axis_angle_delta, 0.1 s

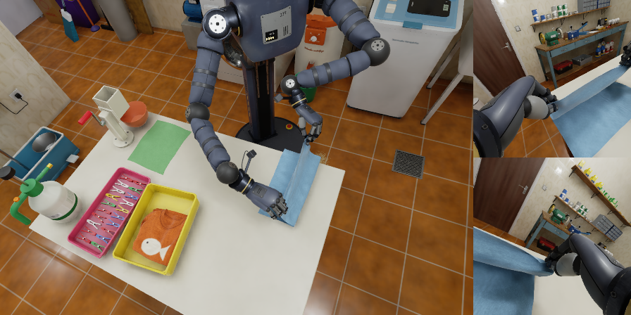R 710 -262 988, 36 35 -87, 73 48 49, 0, tips 14 45 124, 22 50 126, 5 52 126, -12 46 122, -28 49 110. L 507 -57 990, 45 -27 -85, -82 -50 -28, 0, tips 15 -43 124, 22 -52 126, 3 -44 124, -13 -47 122, -28 -49 109. Base. Camera 1020 -430 1879, -53 9 -84, 36 93 -12

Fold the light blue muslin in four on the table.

right position: -1.1 -1.2 -1.4; rotation: 0.66 -0.75 0.00 0.7; thumb: 0.5 3.2 -1.8; index: -0.4 -2.1 -1.0; middle: 0.0 -1.1 -0.6; little: 0.0 0.0 0.0
left position: -1.1 -1.1 -1.5; rotation: 0.72 -0.70 0.00 3.9; thumb: 0.5 -3.4 -1.9; index: -0.4 2.3 -1.1; middle: 0.2 0.7 -0.5; ring: 0.0 0.0 0.0; little: 0.0 0.0 0.0
base: 0.0 0.0 0.0
